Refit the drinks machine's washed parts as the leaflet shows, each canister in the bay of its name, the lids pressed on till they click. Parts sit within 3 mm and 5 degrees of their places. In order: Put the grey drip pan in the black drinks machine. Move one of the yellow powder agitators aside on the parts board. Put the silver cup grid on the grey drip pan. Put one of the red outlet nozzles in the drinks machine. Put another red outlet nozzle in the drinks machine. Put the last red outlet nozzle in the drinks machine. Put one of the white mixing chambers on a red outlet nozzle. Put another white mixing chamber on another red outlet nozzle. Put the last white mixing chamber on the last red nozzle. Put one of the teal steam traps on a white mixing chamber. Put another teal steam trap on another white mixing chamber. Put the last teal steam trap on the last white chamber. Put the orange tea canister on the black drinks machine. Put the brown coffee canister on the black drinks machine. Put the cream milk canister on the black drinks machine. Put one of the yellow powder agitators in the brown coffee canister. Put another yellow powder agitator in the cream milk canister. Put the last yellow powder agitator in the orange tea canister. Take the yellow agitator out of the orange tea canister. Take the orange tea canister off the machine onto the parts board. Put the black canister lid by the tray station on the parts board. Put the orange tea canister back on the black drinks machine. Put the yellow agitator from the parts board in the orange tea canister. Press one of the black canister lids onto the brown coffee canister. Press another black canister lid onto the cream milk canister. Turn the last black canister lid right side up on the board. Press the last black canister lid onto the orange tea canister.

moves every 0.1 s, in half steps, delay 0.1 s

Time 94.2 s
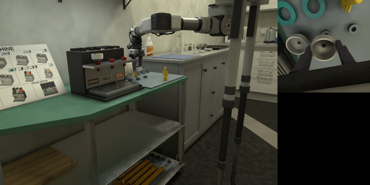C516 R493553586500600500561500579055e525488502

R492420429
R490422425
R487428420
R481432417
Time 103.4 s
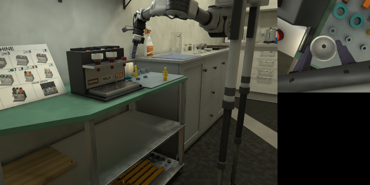C516 R488530562475597499497500600055e542471482

R479442425500522500500
R470452423500524500500
R466462423500526500500
R469474432500522500500
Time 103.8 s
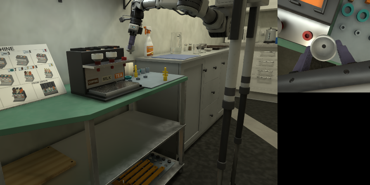C516 R484517545475597504515500599055e554470471

R478484448500516500500
R486492471500510500500
hold
hold
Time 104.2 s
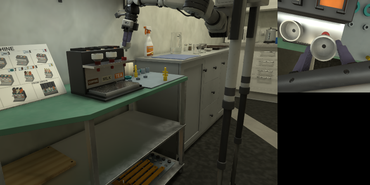C516 R479514536476597507526499597055e556472469

hold
hold
R496512505
R490524510498500501500
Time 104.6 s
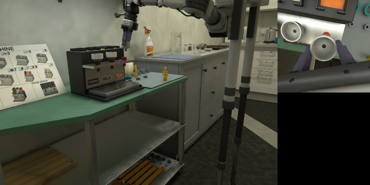C516 R479514536476597507526500597055e556472469

R485532513
R485534515
R491540509
R497542504
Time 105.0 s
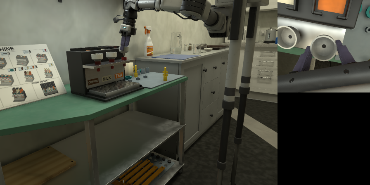C516 R476522538476597506526501597055e552475471

R500528500
hold
R500502500
hold
R500502500500500500513
hold
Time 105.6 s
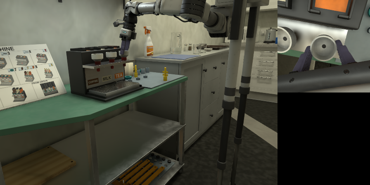C516 R476525538476597506526501597055e552476471

hold
hold
hold
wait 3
R500478500
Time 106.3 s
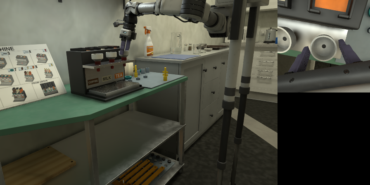C516 R476525538476597506526501597068e552477470

R502458503499500498500
R515450526498508497500
R532458553497516495500
R544478579498522492500
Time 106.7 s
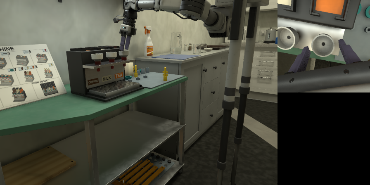C516 R478519540477597506528501596068e552473472

R548500590498526492500
R542524596498528492500
R532544594496530493500
R516560590496530493500
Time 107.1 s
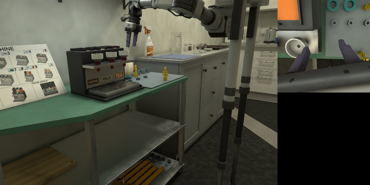C516 R487518558483598508544501590068e545471479

R501570584496528493500
R488574580495528491500
R478578574495528491500
R472580568493528492500
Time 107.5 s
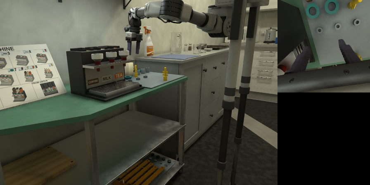C516 R487533579491599506564501577068e530478496

R468582566493530492500
R466582562494534494500
R466582558494534494500
R469570547494528497500
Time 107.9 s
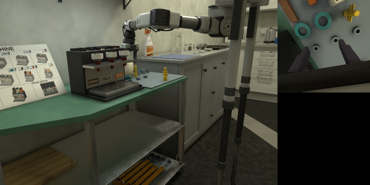C516 R480551592498600503580500560068e521488513

R476552534495522498500
R486528519
R494510506501504502500
hold
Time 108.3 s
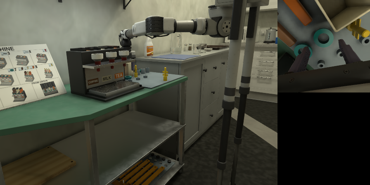C516 R476560598501600499587500549068e519492521

hold
R501520502500500500500
R501542502
R500554500
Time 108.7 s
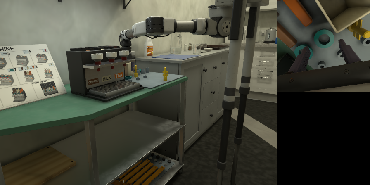C516 R476563598500600500587500549068e519494521

R498550501
R500530500
hold
R500500500
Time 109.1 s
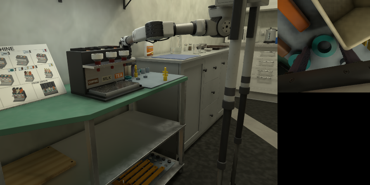C516 R476571598500600500587500549068e519497522

R500500500500500500460
R500500500500500500460
R500500500500500500460
hold
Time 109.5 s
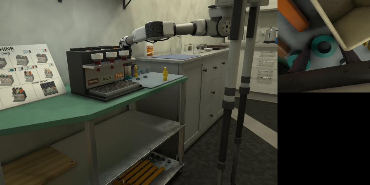C516 R476571598500600500587500549057e519497522

R500500500500500500460
R500500500500500500490
R500500500500500500490
R500500500500500500490
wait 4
R500488500
R500472500e502494495
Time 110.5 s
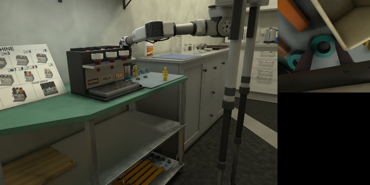C516 R476570598500600500587500549051e519497521

R502446492500498500500
R506426478
R509410467500496500500
R511404462500494500500
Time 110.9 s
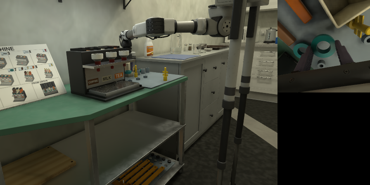C516 R476559596499600500587501550051e519493518

R513404458499494498500
R513404454499494498500
R511404450499494498500
R509406447500492500500
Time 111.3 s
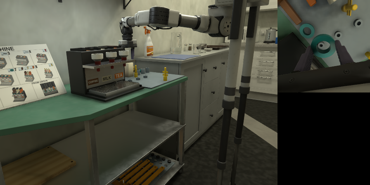C516 R480536585500600500584500554051e524479507

R504410442500492500500
R499414436499490498500
R494420428499488498500
R488428422499486498500
